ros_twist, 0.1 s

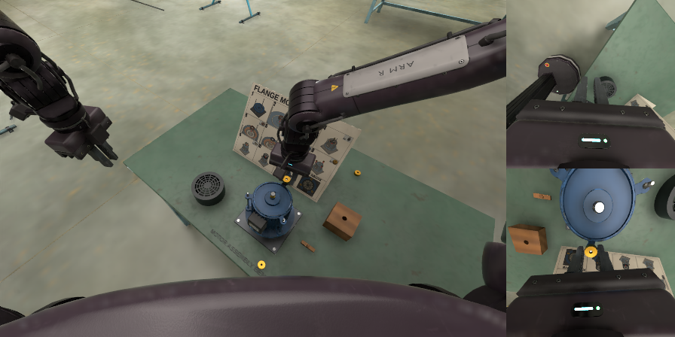R 445 -115 960, 0 0 -100, 45 89 0, 26. L 442 349 1082, 0 0 -100, 98 -20 0, 12. Base. Camera 128 -1 1479, 57 -2 -82, -3 -100 0

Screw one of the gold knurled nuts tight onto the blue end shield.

right_twist: {linear: {x: 0.007, y: -0.003, z: 0.004}, angular: {x: 0.02, y: 0.00, z: 0.03}}
right_gripper: {position: 0.016}
left_twist: {linear: {x: 0.000, y: 0.000, z: 0.000}, angular: {x: 0.00, y: 0.00, z: 0.00}}
left_gripper: {position: 0.012}
cmd_vel: {linear: {x: 0.000, y: 0.000}, angular: {z: 0.00}}
